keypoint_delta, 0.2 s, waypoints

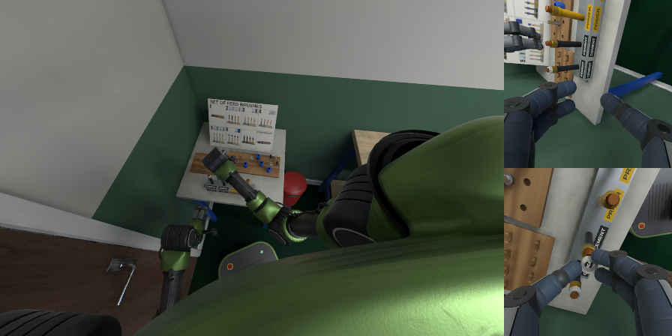R -158 750 404, -1 100 0, 31 0 -95, 11, tips 0 -15 145, 12 12 147, -12 14 147. L -207 731 192, 5 66 75, -4 75 -66, 26, tips 0 22 145, 12 -21 147, -12 -21 147. Base. Head -22 60. Camera 924, 0 86 50, 100 0 0

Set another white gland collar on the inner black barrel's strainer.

R500514500504499489497499510t500503499i500500499m500497499 L500500500499504497500497503t500500500i500500500m500500500 B500500500 E501499
